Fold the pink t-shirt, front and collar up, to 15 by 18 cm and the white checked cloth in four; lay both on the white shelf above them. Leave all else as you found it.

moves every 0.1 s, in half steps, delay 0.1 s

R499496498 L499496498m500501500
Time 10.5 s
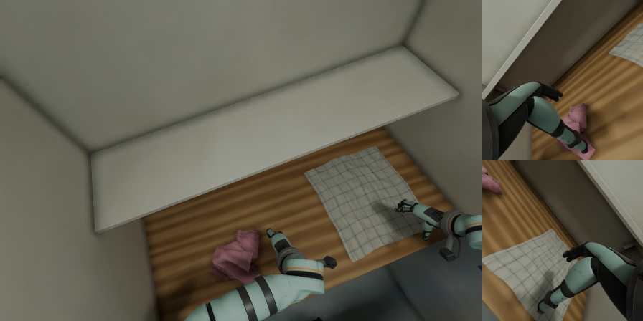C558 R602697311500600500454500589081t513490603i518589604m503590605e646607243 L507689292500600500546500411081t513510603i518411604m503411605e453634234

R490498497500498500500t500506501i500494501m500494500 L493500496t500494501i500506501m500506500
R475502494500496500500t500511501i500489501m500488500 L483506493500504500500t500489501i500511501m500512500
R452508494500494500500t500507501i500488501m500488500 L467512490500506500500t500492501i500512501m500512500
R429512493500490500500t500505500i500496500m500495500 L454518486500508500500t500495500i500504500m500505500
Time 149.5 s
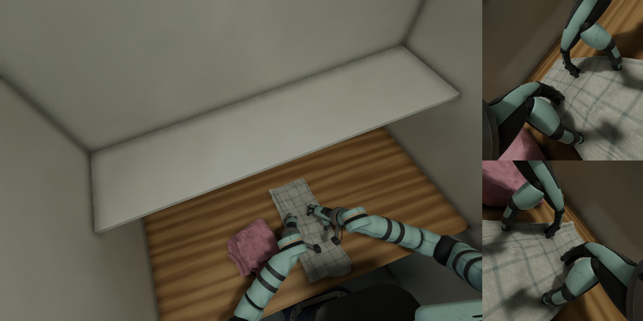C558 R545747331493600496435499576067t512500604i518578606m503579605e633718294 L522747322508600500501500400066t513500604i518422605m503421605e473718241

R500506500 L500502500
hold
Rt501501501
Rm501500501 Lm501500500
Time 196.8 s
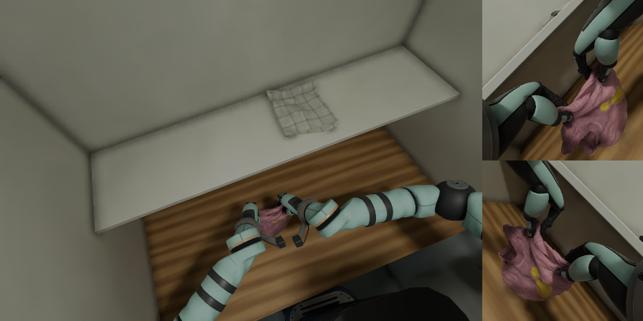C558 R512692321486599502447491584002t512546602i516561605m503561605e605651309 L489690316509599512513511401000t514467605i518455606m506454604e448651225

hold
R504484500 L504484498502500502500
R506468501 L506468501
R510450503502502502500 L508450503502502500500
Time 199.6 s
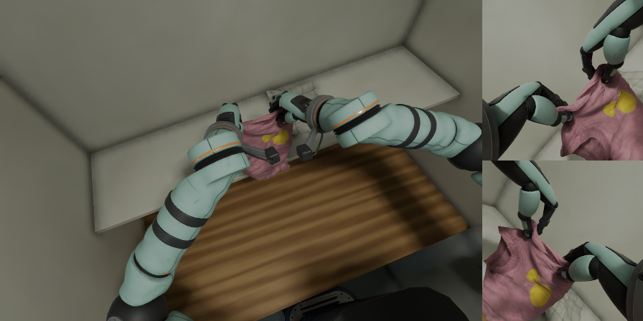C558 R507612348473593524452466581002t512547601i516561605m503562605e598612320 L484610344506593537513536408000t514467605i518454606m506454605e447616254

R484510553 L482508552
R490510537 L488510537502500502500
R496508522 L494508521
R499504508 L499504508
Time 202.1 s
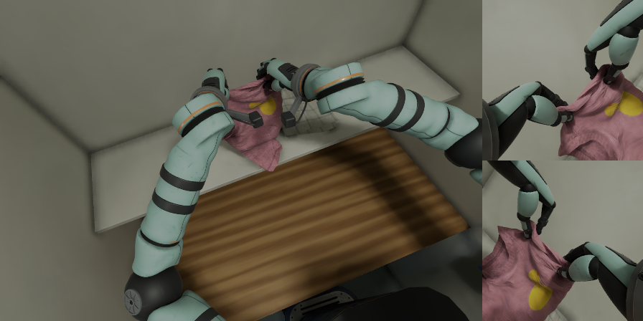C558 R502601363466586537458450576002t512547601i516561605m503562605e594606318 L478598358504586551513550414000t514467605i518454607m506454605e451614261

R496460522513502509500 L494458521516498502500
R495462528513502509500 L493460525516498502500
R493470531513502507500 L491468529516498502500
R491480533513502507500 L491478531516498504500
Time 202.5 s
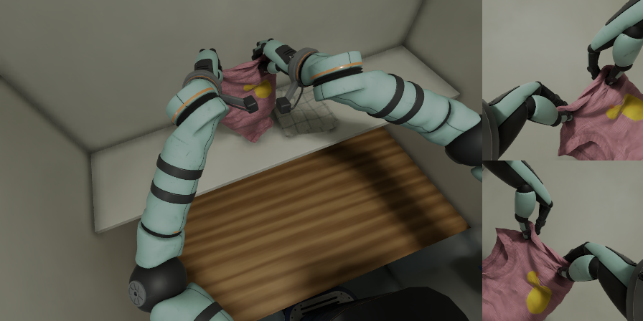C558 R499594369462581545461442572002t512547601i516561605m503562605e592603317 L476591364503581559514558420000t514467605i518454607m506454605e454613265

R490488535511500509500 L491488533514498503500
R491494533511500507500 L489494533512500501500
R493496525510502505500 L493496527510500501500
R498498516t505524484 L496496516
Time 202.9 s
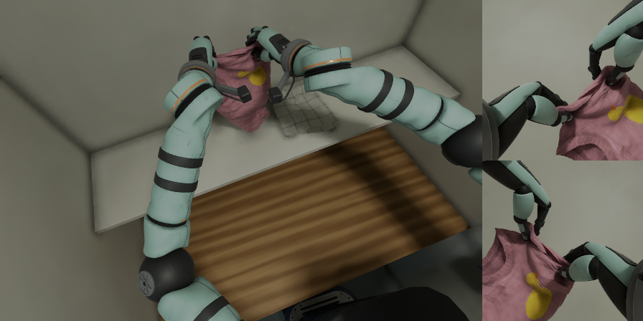C558 R496593377459575551465435567002t512548601i516561605m503562605e589601316 L473589372501575566514565425000t514467605i518454607m506454605e457614268

R503498506502500502500 L500496504504498500500
R504496500502500502500
hold
hold
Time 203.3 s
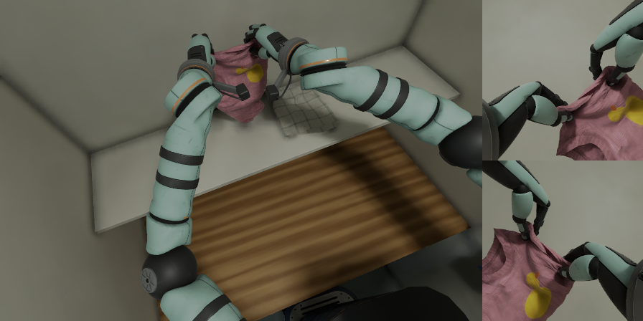C558 R496593378458575552465434567002t512548601i516562605m503563605e589601315 L473589373501574567514566426000t514467605i518454607m506454605e457614268

L504496498
hold
hold
hold
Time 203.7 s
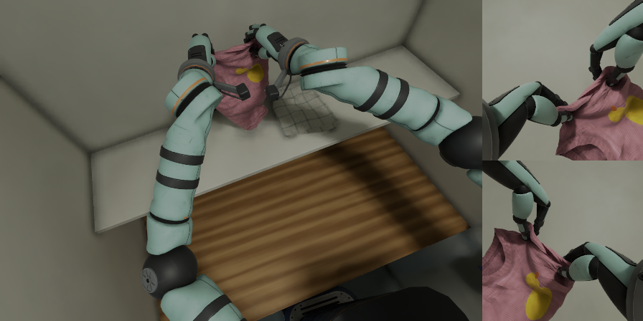C558 R496593378458575552465434567002t512548601i516562605m503563605e589601315 L473589373501574567514566426000t514467605i518454607m506454605e457614268

hold
hold
hold
R506496497
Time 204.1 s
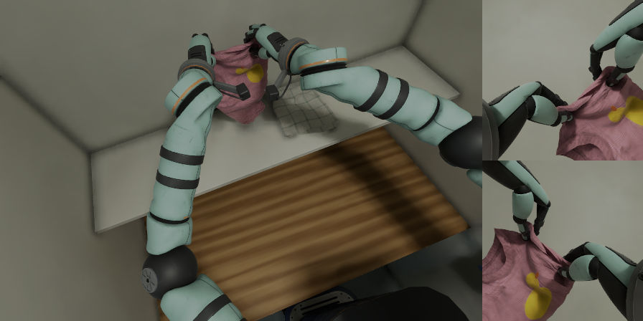C558 R496593378458575552465434567002t512548601i516562605m503563605e589601315 L473589373501574567514566426000t514467605i518454607m506454605e457614268

hold
hold
hold
hold
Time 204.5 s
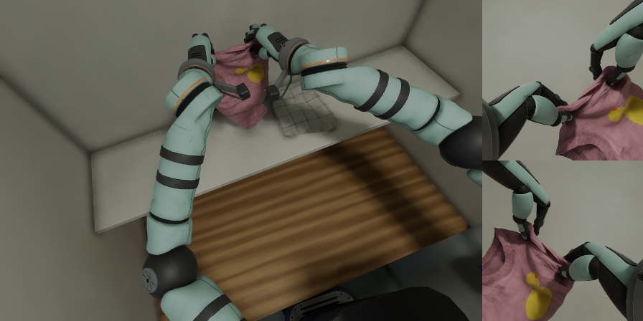C558 R496593378458575552465434567002t512548601i516562605m503563605e589601315 L473589373501574567514566426000t514467605i518454607m506454605e457614268

R504496496
hold
hold
hold
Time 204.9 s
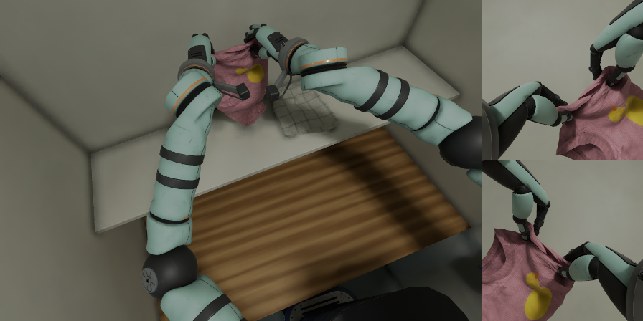C558 R496593378458575552465434567002t512548601i516562605m503563605e589601315 L473589373501574567514566426000t514467605i518454607m506454605e457614268

hold
hold
hold
hold
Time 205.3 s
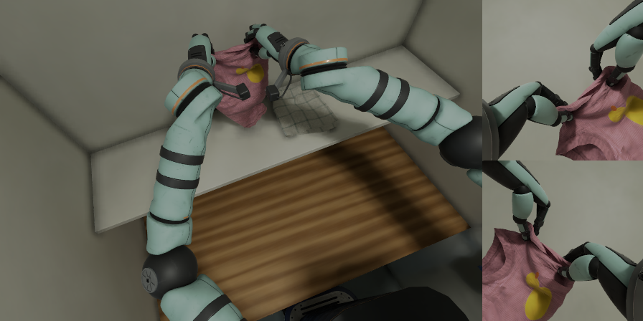C558 R496593378458575552465434567002t512548601i516562605m503563605e589601315 L473589373501574567514566426000t514467605i518454607m506454605e457614268

hold
hold
hold
hold
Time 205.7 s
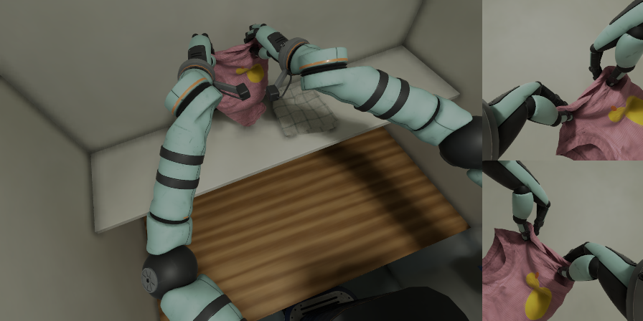C558 R496593378458575552465434567002t512548601i516562605m503563605e589601315 L473589373501574567514566426000t514467605i518454607m506454605e457614268

hold
hold
R505502492500500500500e506498501 L505502494498500500500
R507506489498500498500 L505506488496502500500
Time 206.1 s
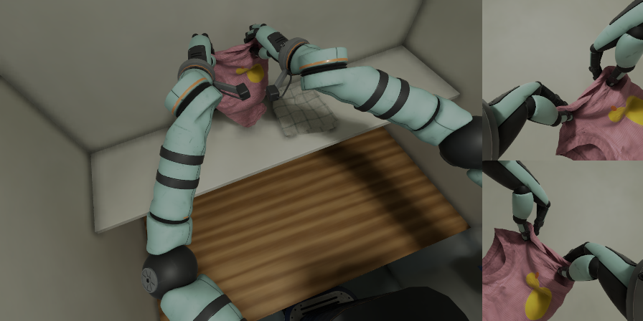C558 R496594377458575552465434567002t512548601i516562605m503563605e589601316 L473590373501575566514566426000t514467605i518454607m506454605e457614268

R510512483494500497500 L508512483494502499500
R510518477492498497500 L508518479494500499500
R510522477492498495500 L510522479492500501500
R510520477494500495500 L510522479490502501500
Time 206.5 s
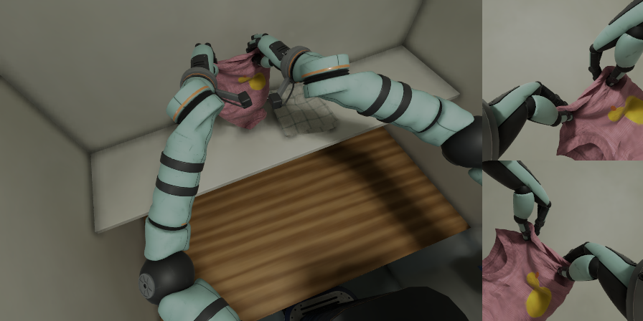C558 R497598373460578548463439570002t512548601i516562605m503563605e591604317 L474594369502578563514562423000t514467605i518454607m506454605e455616266

R510522479492500495500 L508524479490502499500
R508522479492498495500 L508524479492502499500
R508522479492498495500 L508522481492500499500
R510524481492500495500 L508524481490500499500
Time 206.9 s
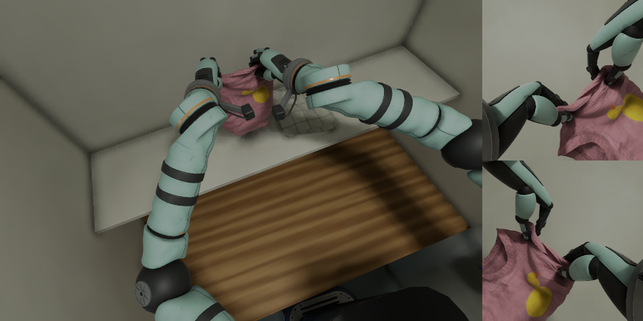C558 R498604369463582543460444573002t512548601i516562605m503563605e593607318 L475601365503582557514556419000t514467605i518454607m506454605e453618263

R510524481490500495500 L508524481490502499500
R508524481490498495500 L508524483490502499500
R508522481492498495500 L508524483490502499500
R510522481492500495500 L508524481490500501500
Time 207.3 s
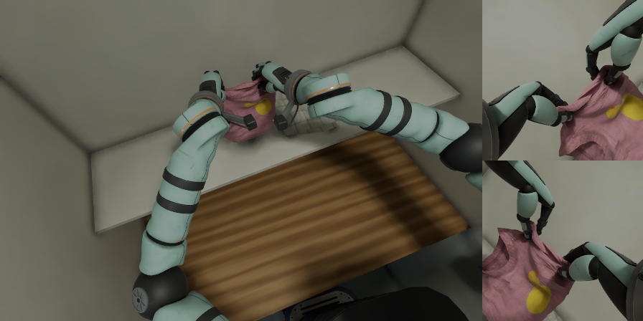C558 R500611364466587537457451576002t512548601i516562605m503562605e594611318 L476608360504586550513549414000t514467605i518455606m506454605e451620261

R510522481492500495500 L508522479490500501500
R510520479492498495500 L510522479490502499500
R512520477492498495500 L510520479490502499500
R512520477492500495500 L510520477490500499500
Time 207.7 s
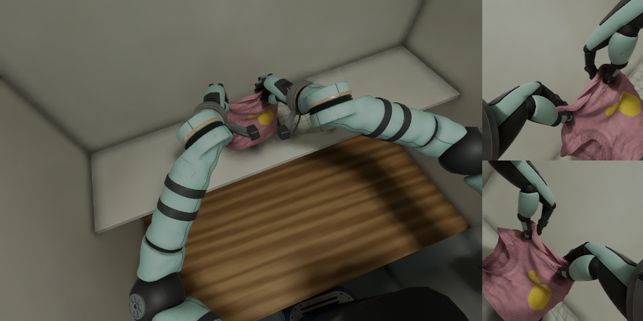C558 R501616360469589532455456578002t512547601i516561605m503562605e595614318 L478613356505590544513543411000t514467605i518455606m506454605e450621258

R512518477490500495500 L511520475492500499500
R513518475490498495500e506502503 L513518475492502499500
R513518475492498495500e506504503 L512518477490502499500
R513516475492500495500 L510518477490500499500
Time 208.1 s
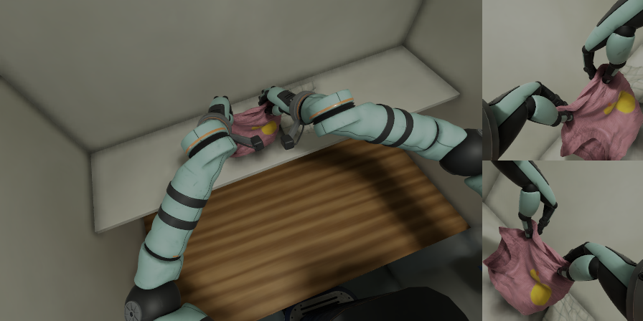C558 R503621355472592526453463580002t512547601i516561605m503562605e597616319 L480618351506592538512537408000t514467605i518455606m506454605e448622256

R513518475490500495500 L513518475490502499500
R510514477492498495500 L510514477490502501500
R510510483494498495500 L508510483492500501500
R507504487496500498500 L507506489494500499500
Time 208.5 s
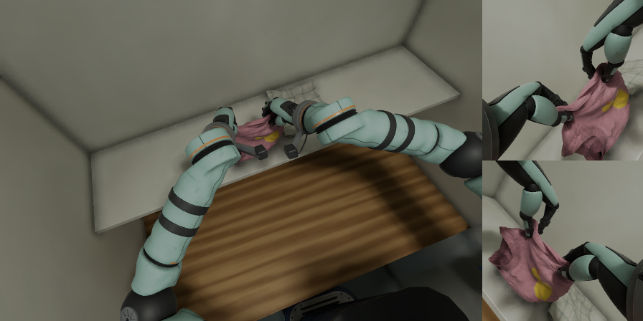C558 R505625351475595521451469582002t512547601i516561605m503562605e597618319 L481622346506595532512531406000t514467605i518455606m506454605e447622254

R505500492
hold
hold
R504496498
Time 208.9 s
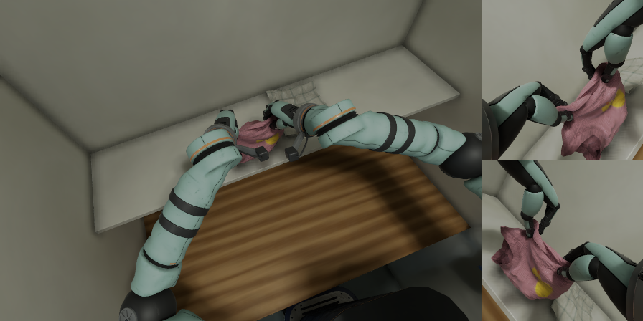C558 R505625350475595520451470582002t512547601i516561605m503562605e597618319 L482623346507595530512530405000t514467605i518455606m506454605e447621254

L502496496
hold
R506496499
hold
hold
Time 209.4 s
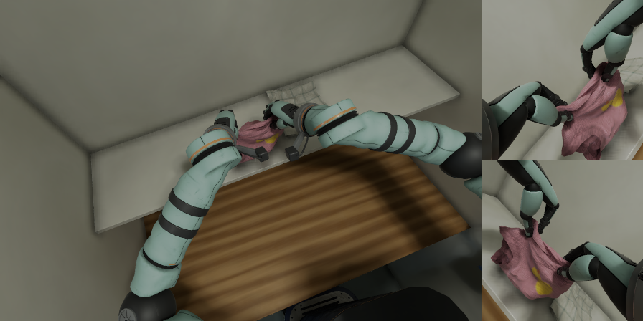C558 R505625350475595520451470582002t512547601i516561605m503562605e597618319 L481623346507595531512530405000t514467605i518455606m506454605e447621253

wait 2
R504496496
L502496498
R504498504 L502496504
R501500512 L499498510502500500500
R496502520 L494502519
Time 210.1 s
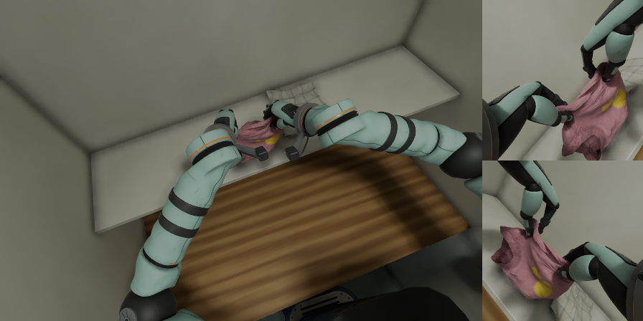C558 R505625351475595520451470582002t512547601i516561605m503562605e597618319 L481623347507595531512530405000t514467605i518455606m506454605e447622254

R491504527502500500500 L491504527504500500500
R491506531 L491506531
R491508531504500502500 L491508531504498502500
R493510529 L493508527
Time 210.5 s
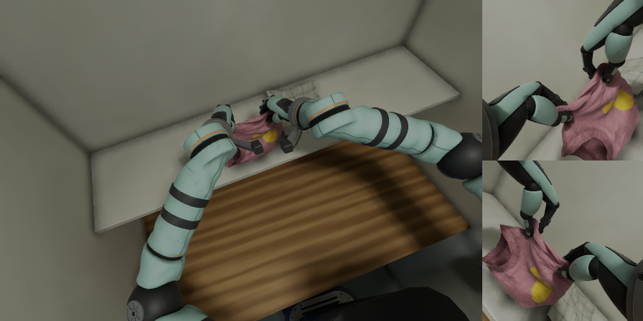C558 R502627358475595521451469582002t512547601i516561605m503562605e595617318 L479625353507594533512532406000t514467605i518455606m506454605e450624257

R493510527504502502500 L491510527504500500500
R493510527504502502500 L491512527506500501500
R493514527504500502500 L491514525
R493516525504500502500 L493514527504500500500
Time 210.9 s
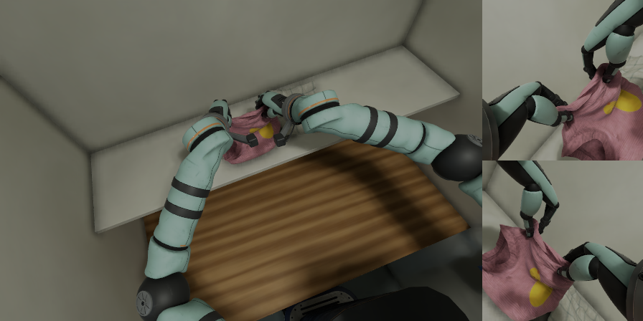C558 R500630364474594523452467581002t512547601i516561605m503562605e592617317 L476628360506593535512535407000t514467605i518455606m506454605e452626260

R493518525504500504500 L493516527506498501500
R496520524504500504500 L493518525506498503500
R496520522504500502500 L494520523504500502500
R496520522504502502500 L494520521504500500500
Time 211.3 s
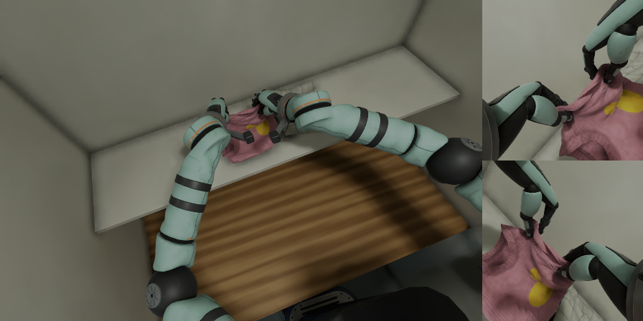C558 R498635370472593525453464580002t512547601i516561605m503562605e590618315 L474633367505592538513537408000t514467605i518455606m506454605e455628263

R496522520504502502500 L494522519504500500500
R496524518504500502500 L494524517504500500500
R496524516504500502500 L494524517504498500500
R499524514 L494526515
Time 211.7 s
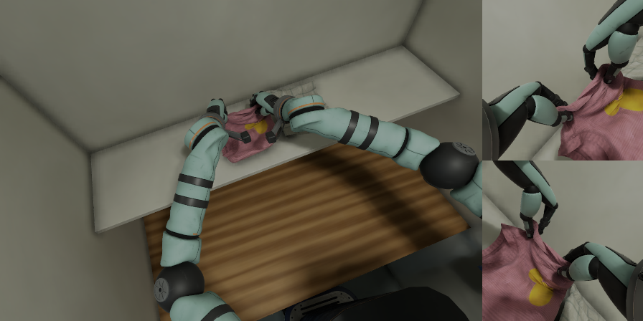C558 R496641375471592528454461580002t512547601i516561605m503562605e587619313 L472639372506591541513540409000t514467605i518455606m506454605e457631264

R501526514504500502500 L497528514504500502500
R501528512 L497528514
R499526510 L499530512502500500500
R499526508502500500500 L499530510502500500500
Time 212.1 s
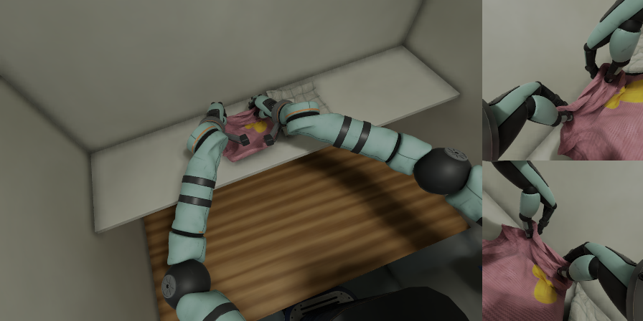C558 R494648379470591529454460579002t512547601i516561605m503562605e583621311 L470646376505590542512542410000t514467605i518455606m506454605e460634265

R501524506 L497526508
R504518502502502502500 L500520504502498500500
R506510501502502502500 L502512500
R506504499 L502504498
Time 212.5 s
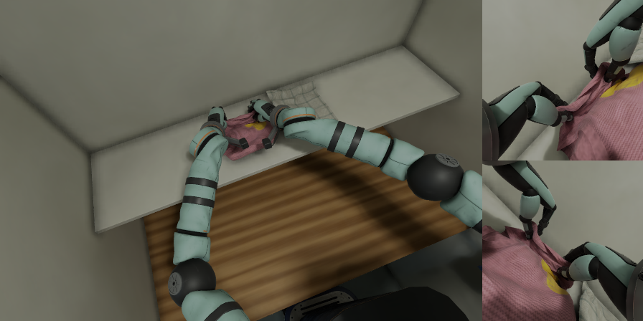C558 R494653381470590531455458579002t512547601i516562605m503562605e581622309 L470652378505590544513543411000t514467605i518455606m506454605e461636266

hold
hold
hold
R504498496t505520487i501478493 L502498498502500500500t504467481i497525487m499508495
R502500498502500502500t502501498i501487497m500494499 L502500498504500500500t501484492i499508496m499500498
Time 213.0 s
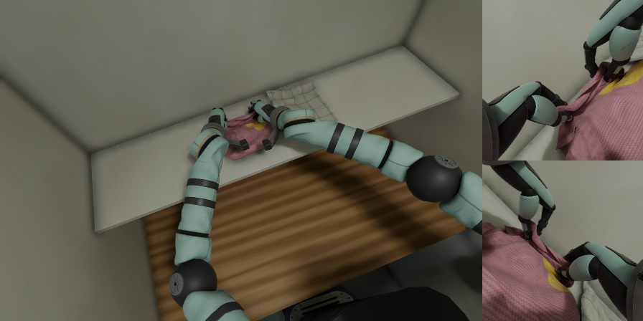C558 R494654381470590531455458579002t512547601i516562605m503562605e580622309 L469652378505590544513543411000t514467605i518455606m506454605e461637265

R502502498504500502500t501478503i501497500m500499500 L502504498504500502500t499505499i499493499m499491501
R504504500504500502500t500474503i500501500m500501500 L502506498504500502500t499513500i499489499m498488501
R504504500504500504500t499469502i500504500 L504504498504500500500t499516500i499486499m498489501
R504502498t499472500 L504500498t499515500i500490499m499494500
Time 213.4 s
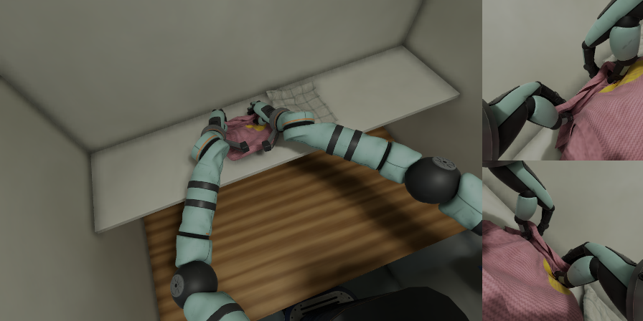C558 R493655382468589533456455578016t514533603i518561605m503562605e580623308 L469654378504588547513546412015t513473604i517447605m504445605e461639265

R504504496t498472500i500501500 Lt500510499i500496500m500498500
Rt498473501 L502498500t500507500i501500500
Rt498481502 L502500500
Rt498497502i500495499m500498499 Li500501500
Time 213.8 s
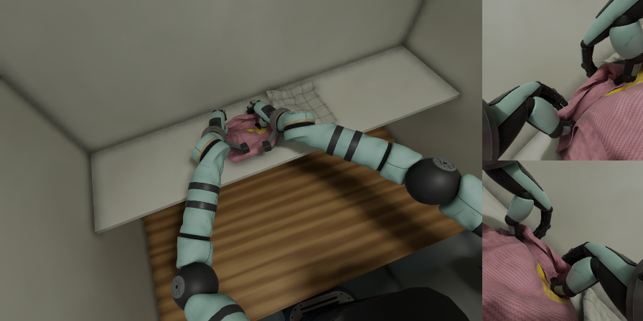C558 R493654382467588533456454577029t515522601i518563605m503563605e580622308 L469654378504588547513546412030t513483604i518441605m504441605e462638265

Rt499510499i500488497m500494498 Lt499503501
Rt501520495i499482495m500490498 Lt499502501
R504506500502500500500t500515496i499487496
Rt500504500i500495499 Lt499501501
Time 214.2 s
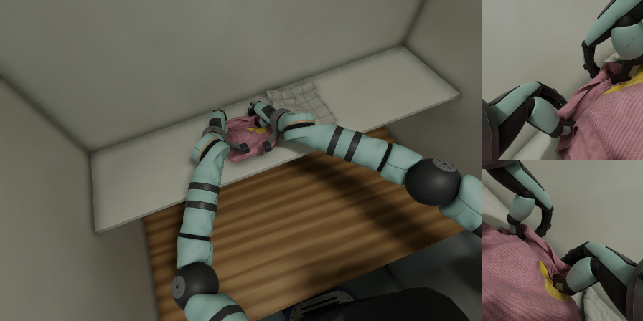C558 R493655382467588533456455577006t515534600i517551603m503555603e579623308 L469654378504588547513546412029t513482604i518441605m504441605e462638265

Rt499499502i500497501m500498501
Rt499495503i500499501m500499501
R504498500502500502500t499494503 L502498502504500500500t499501500
R502496504506500503500m500498500 L500496504508500501500t499501500
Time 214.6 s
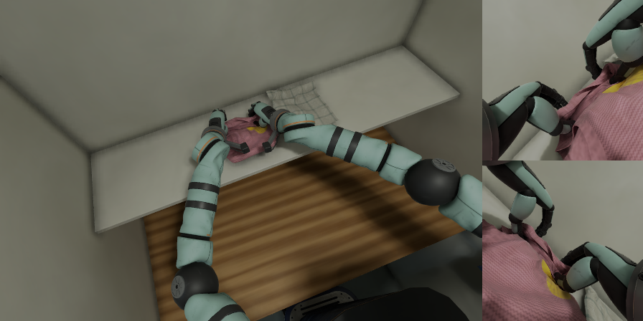C558 R493655382467588534456453577007t514533602i517552604m503553604e580623308 L469654378504588548513547413028t513482605i518441605m504441605e462639265

R501490508510502505500t499495502i501499500m500499500e492490497 L499492506512500501500t499500500
R499484510511502507500t499495501e492488495 L499482508514498501500
R499472508513502509500t499496501e500492502 L499468508516498502500t499499500
R502462504513502509500t499497501i500500501 L502460504516498502500
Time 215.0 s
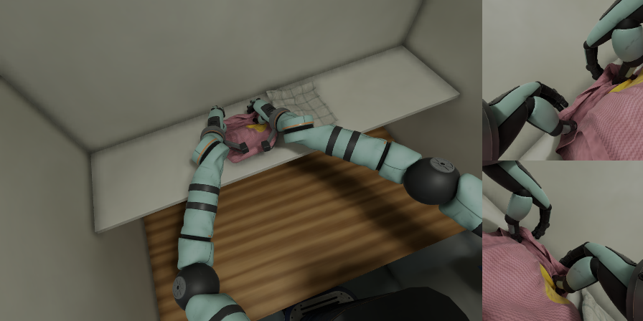C558 R492652385463583542460445573012t514528603i518551604m503552604e579621308 L468650381503583556513556418028t512482605i518441605m504441605e462640264

R508456501504500502500i500501501m500500501 L504456498506500501500t500498500
R510454497494500495500 L505454494494502499500
R515456493491500493500m500499500 L501456488486502501500
R519458490489498493500i500499500 L496460481484500498500
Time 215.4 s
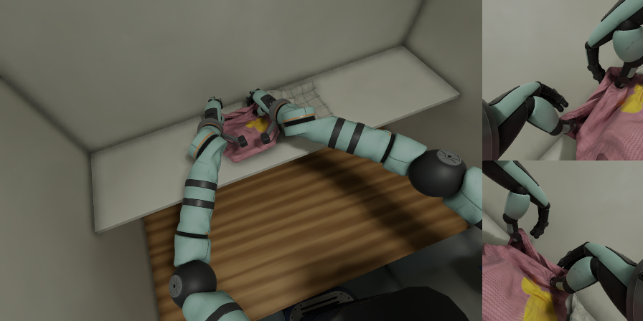C558 R493642385465585539459448575014t513526604i518552605m503552605e581617311 L468640379503585553513552416026t512480605i518441605m504441605e460635265

R524460486487498493500 L496464477486500499500
R528464485487498493500t500499500i500502500m500503500 L497464476486502499500
R526472487490498495500t500493500i500508500m500508500 L500474478488502499500
R517482490494498497500t500490500i500511500m500510500 L502484484
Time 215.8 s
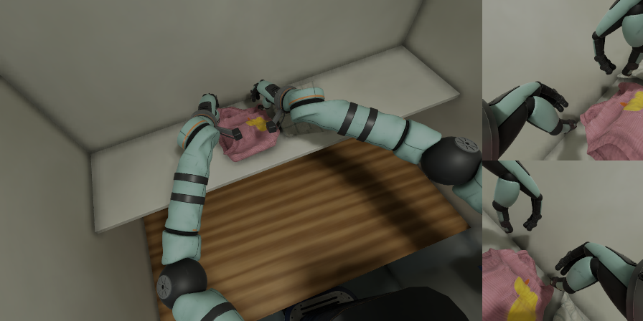C558 R498636383469589532455457578022t513522604i518556605m503557605e587613315 L467635375505589545513544411026t512480605i518441605m504441605e457629265

hold
hold
L502496498
Lt505498500i500496501m500499500
